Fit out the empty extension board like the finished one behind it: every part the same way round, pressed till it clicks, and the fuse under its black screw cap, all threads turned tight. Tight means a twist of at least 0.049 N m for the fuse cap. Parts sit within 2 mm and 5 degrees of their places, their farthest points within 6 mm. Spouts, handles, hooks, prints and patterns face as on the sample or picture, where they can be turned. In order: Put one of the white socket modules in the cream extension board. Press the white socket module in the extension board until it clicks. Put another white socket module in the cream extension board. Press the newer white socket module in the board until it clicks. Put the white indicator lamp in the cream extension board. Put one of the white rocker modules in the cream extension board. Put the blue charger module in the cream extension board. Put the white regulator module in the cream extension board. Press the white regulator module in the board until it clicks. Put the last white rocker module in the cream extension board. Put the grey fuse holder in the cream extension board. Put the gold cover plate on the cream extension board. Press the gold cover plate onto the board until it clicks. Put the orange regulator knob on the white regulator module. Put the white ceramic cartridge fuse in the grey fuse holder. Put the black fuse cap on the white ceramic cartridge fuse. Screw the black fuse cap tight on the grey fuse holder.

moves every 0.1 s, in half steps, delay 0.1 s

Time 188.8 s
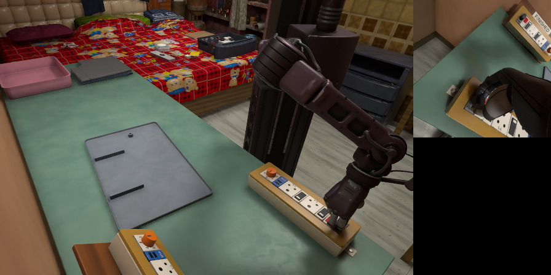C535 R585625344526595517422531446014t513525604i520552605m505553605r492536547l482535543e539546380

Rt500502499m500499499
Rt500499500i500501500m500501500
Rt500497500i500504500m500504500
R502500502t500495500i500506500m500507501
Rt500495500i500506500m500507500r500499504l500499503
Rt500497500m500504500r500499503
Ri500502500r500497504l501498503
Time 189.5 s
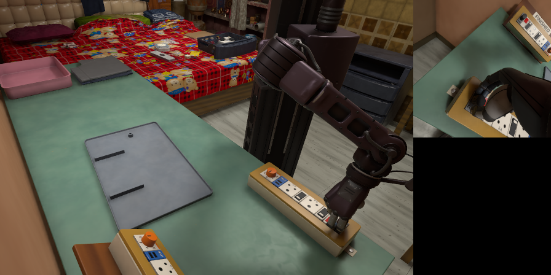C535 R585625344526595517422531446026t513520605i520558605m505559605r492536548l482534544e539546380

R502498502500494500500i500501500r500498503l501499503
R504498501500470500500l500500503
R504496499500440500500r500500502
R504496499500410500500e472498508
R506498499500390500500r500500501l500500501
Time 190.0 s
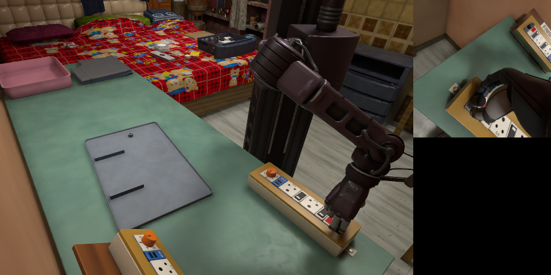C535 R585625344522595522434531432028t513519605i520560605m505560605r492533553l482533549e537546381

R508498502500380500500r500501502
R508500502500380500500e465508510
R507498504498380500500e469510509
R507498504498380500500e474516506
R505498503500380500500
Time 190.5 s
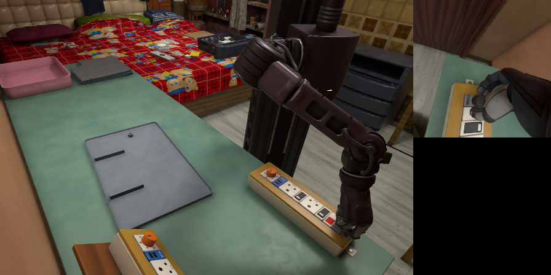C535 R586625344493595530522531407029t513519605i520560605m505560605r492534556l482533550e529548383

R505500505500380502500
R505500507500378500500
R503500507500378500500
R503498507498378500500e512534491
R503498507498378500500
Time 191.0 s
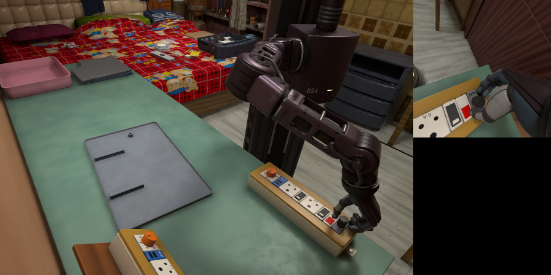C535 R586624344470595510591531472029t513519605i520560605m505560605r492534556l482533550e526557383

R500498508500378500500
R498500508500378502500e538506486
R498500508500380502500e548476486
R497498505498380500500e554456488
R497498503500380500500e555456492
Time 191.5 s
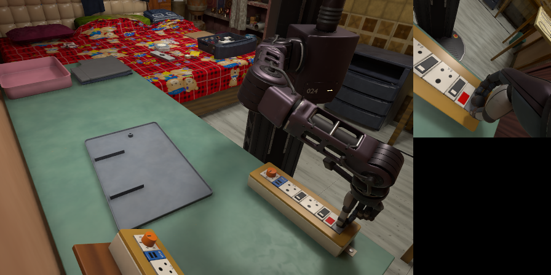C535 R586625345477595479569531565029t513519605i520560605m505560605r492534556l482533550e534559379

R495498503500382500500e553462494
R496498501500398502500e540474497
R496498501500424500500
R500500502500458500500
R502500502500484500500
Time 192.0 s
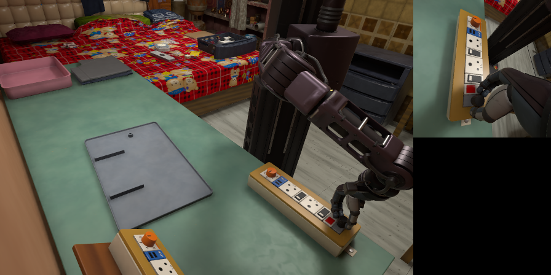C535 R585624345501595469497531595029t513519605i520560605m505560605r492534556l482533550e544552378

hold
hold
Rt500505500i500495500m500495500
hold
Rt500505500i500495500m500495500
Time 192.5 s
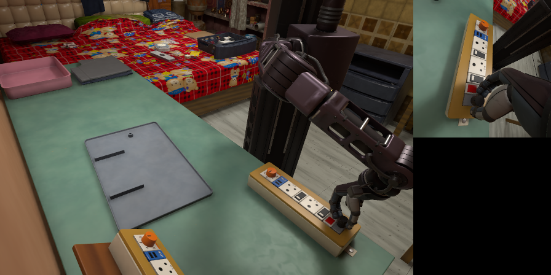C535 R585624345505595470485531594024t513521605i520557605m505558605r492534556l482533550e545552378

Rt500504500i500495500m500495500
Rt500504500i500495500m500495500
Rt500499500i500495500m500495500
Rt500502500i500499500m500499500
Rt501507498i499498499m500499499r500500499
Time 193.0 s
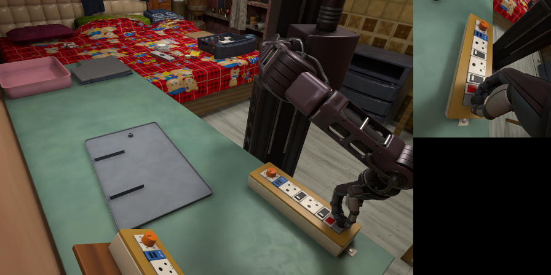C535 R585624345505595470485531594016t513523605i520552606m505552606r492534556l482533550e545552378

Rt501513496i499496498m500497498r500500497l501500498
hold
Rt501510497i499494498m500494498
Rr500500498l500500498
R502498502498506500500r500500498
R502500502498530500500r500500498l500500498e498492502
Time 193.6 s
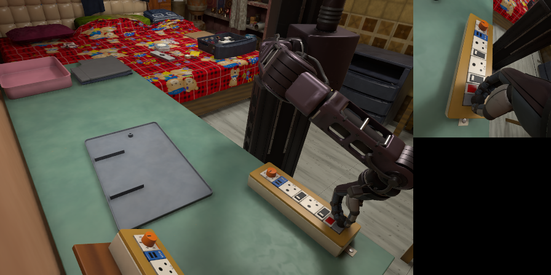C535 R585624345505595470485531594014t513526604i520552605m505553605r492534553l482533547e545552378

R504502501500558500500r500500498l500501498
R506502499500588500500t501509498i499496499m500495498r500500498
R506500499500610500500t501510498i499495499r500500498l500501498e476494505
R506500499498618500500r499501498e463496508
R507500497498620502500t501511497e455506510
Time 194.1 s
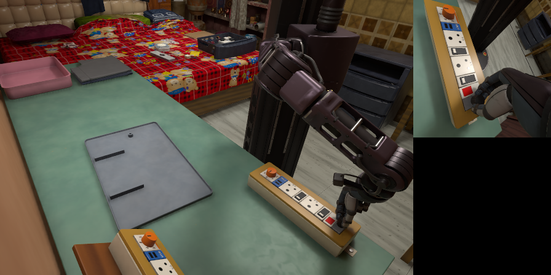C535 R586625345488595472538531587014t513525605i520552605m505552605r492534549l482534544e542551379

R505500497500620500500l500501499e450512511
R503500497500622500500
R503500497500620500500r500501499e468484513
R501500496500620500500e468490513
R500500498498620500500e471494512
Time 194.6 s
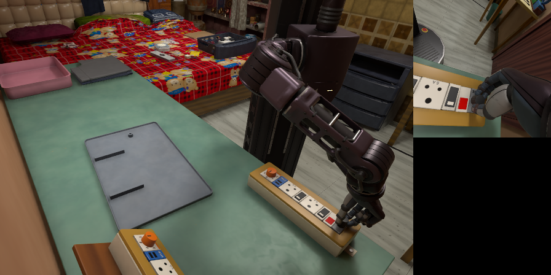C535 R586625344469595496594531511014t512525605i520551605m505552605r491535548l482535543e532550381

R498500498498620500500e477496509
R498500498500620500500e487500505
R498500500500620500500
R498500500500622500500e504498499
R498500502500622500500
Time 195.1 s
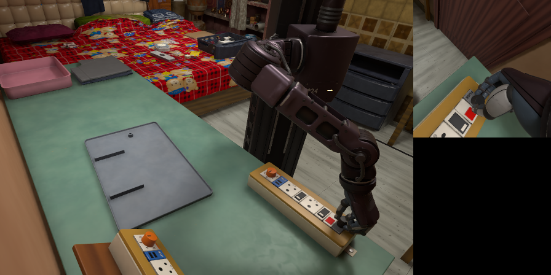C535 R585625344481595524557531424014t512525605i520551605m505552605r491535547l482535543e528549383

R496500501500622500500
R495500503500620500500e531490491
R497500505500622500500
R497500505500616500500e543486489
R499500506500600500500
